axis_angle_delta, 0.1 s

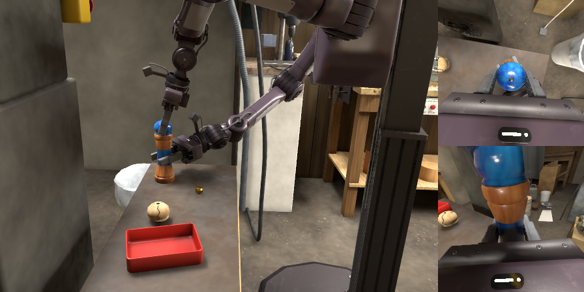R 553 168 793, 62 76 -17, 77 -63 0, 40. L 541 155 888, 28 9 -96, 32 -95 0, 53. Base. Camera 101 1130 1195, 25 -91 -32, -96 -28 3

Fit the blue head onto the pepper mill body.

right position: 0.0 0.0 0.0; rotation: 0.61 -0.53 -0.59 0.2; gripper: 3.0
left position: 0.0 0.0 -0.1; rotation: -0.09 0.11 0.99 0.5; gripper: 6.8
base: 0.0 0.0 0.0
